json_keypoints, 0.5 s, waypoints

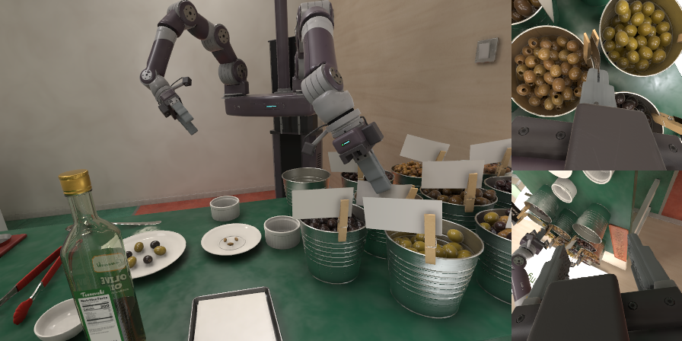R 456 -45 270, -3 73 -68, -61 -55 -57, 72. L 507 563 176, -7 52 -85, 100 8 -3, 0. Camera 1052 690 376, -75 -60 -29, -61 79 -7
{"right": {"points": [459.4, -132.9, 351.8, 484.4, -19.7, 296.3, 428.1, -70.8, 243.6]}, "left": {"points": [515.7, 501.2, 278.2, 517.4, 564.2, 175.5, 497.1, 562.6, 176.2]}}

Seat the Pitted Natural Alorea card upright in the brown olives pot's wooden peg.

{"right": {"points": [459.5, -133.0, 351.7, 484.5, -19.7, 296.2, 428.2, -70.8, 243.5]}, "left": {"points": [515.5, 501.3, 280.5, 517.1, 564.3, 177.9, 497.2, 562.7, 178.5]}}
